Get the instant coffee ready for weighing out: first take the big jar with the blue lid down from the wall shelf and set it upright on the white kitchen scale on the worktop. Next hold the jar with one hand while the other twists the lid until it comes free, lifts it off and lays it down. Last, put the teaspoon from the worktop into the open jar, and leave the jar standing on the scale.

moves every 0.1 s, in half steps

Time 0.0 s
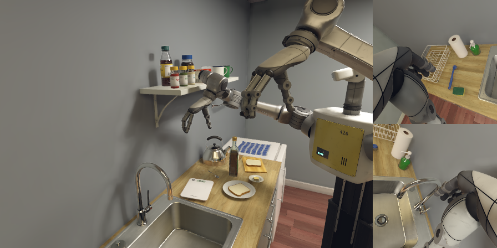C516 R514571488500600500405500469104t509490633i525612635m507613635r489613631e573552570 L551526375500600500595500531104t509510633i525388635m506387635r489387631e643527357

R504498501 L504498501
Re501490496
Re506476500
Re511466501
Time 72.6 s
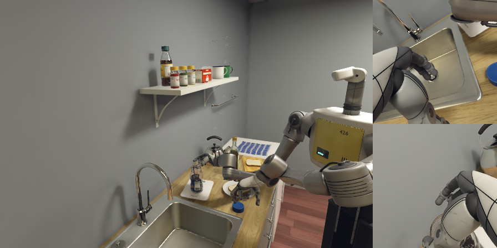C516 R509644544409541506507500600041t513511629i516590631m506547580r489544571e624668541 L568656465500600500597500478085t510500634i526398635m507399635r489457571e611579376

Rt500501500
R504496499
hold
R502494499
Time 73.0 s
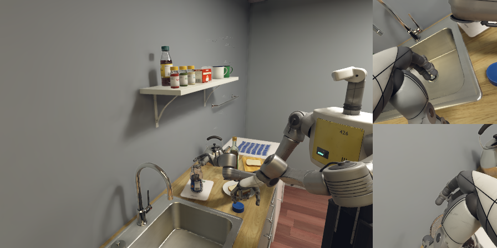C516 R509644544409541506507500600040t513512629i516590630m506547580r489544571e624668541 L568656465500600500597500478085t510500634i526398635m507399635r489457571e611579376

R502494499
hold
R506484498
R510460497
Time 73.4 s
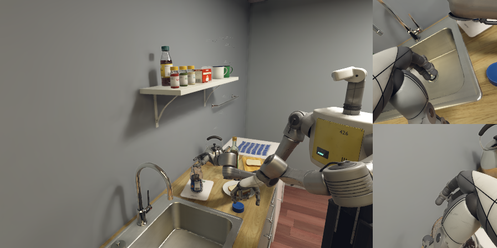C516 R510642544409541506506500600040t513512629i516590630m506547580r489544571e623668541 L568656465500600500597500478085t510500634i526398635m507399635r489457571e611579376

R519442492e477488501
R533438486e478490505
R550442480e488494508
R567452473e499500498
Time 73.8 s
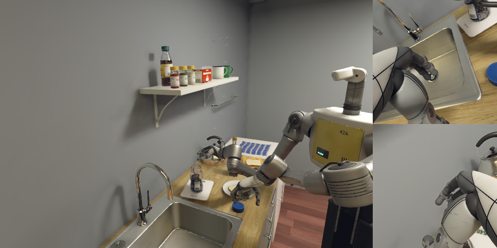C516 R518630541409541506506500600040t513512629i516590630m506547580r489544571e620666542 L568656465500600500597500477085t510500634i526398635m507399635r489457571e611579376

R569462472e509504489
R557472476e510506484
R539482484e504504486
R519492492
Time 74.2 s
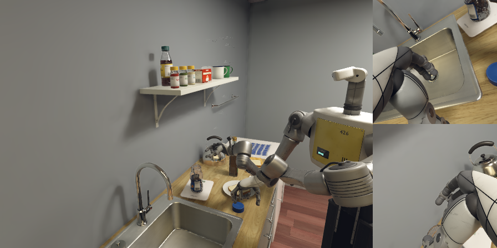C516 R528625537409541506506500600040t513512629i516590630m506547580r489544571e622668540 L568656465500600500597500478085t510500634i526398635m507399635r489457571e611579376

hold
hold
hold
hold
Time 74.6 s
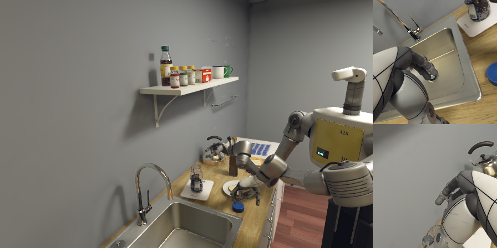C516 R528625537409541506507500600040t513512629i516590630m506547580r489544571e622668539 L568656465500600500597500478085t510500634i526398635m507399635r489457571e611579376

hold
hold
hold
hold
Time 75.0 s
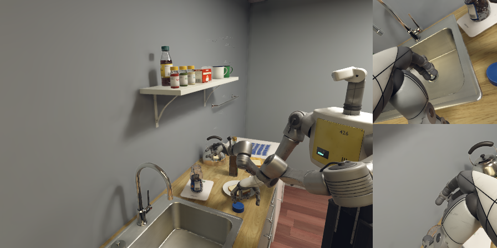C516 R528625537409541506507500600040t513512629i516590630m506547580r489544571e622668539 L568656465500600500597500477085t510500634i526398635m507399635r489457571e611579376

hold
hold
hold
hold
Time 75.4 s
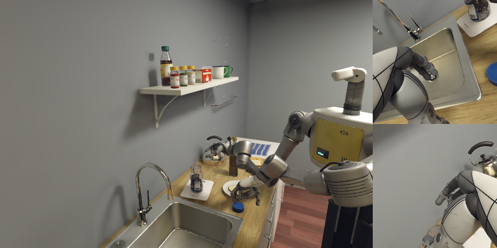C516 R528625537409541506507500600040t513512629i516590630m506547580r489544571e622668539 L568656465500600500597500478085t510500634i526398635m507399635r489457571e611579376

hold
hold
hold
hold
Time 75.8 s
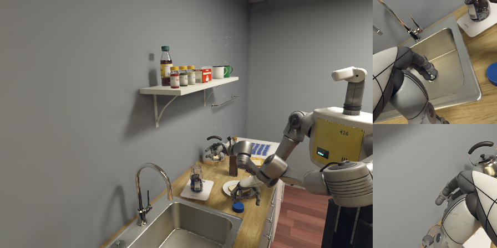C516 R528625537409541506507500600040t513512629i516590630m506547580r489544571e622668539 L568656465500600500597500477085t510500634i526398635m507399635r489457571e611579376

done
